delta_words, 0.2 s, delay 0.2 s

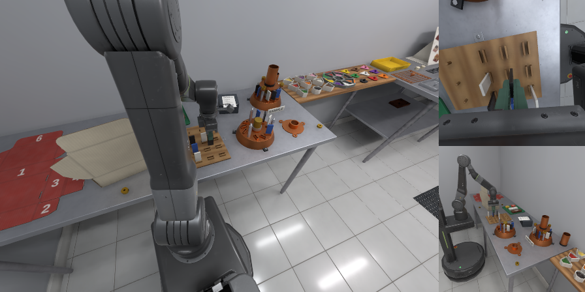R -42 524 504, 0 100 0, 24 0 -97, 5. Base. Head -26 49. Camera 636, 0 76 65, 100 0 0

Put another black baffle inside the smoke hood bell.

R right 102 up 27 near 22 cw 18 open 1
